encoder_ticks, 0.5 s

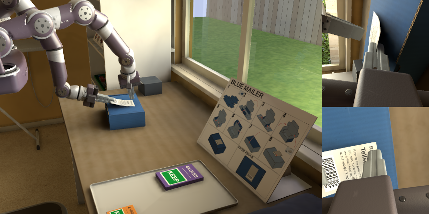R joints -12 76 -8 77 -143 -26 78, 588 -15 110, 17 31 -93, 98 -16 12, 0. L joints -36 45 82 48 27 -67 -92, 490 -8 100, 93 -16 -33, -33 6 -94, 0. Torso joints 790. Base. Camera 145 -1392 667, 36 84 -39, 92 -40 -1
1911,2909,1957,2923,427,1749,2930,0,1638,2555,2986,2599,2354,1291,998,0,790,0,0,2048

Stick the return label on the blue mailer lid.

1911,2956,1964,2881,444,1758,2912,0,1640,2561,2983,2595,2352,1293,999,0,790,0,0,2048
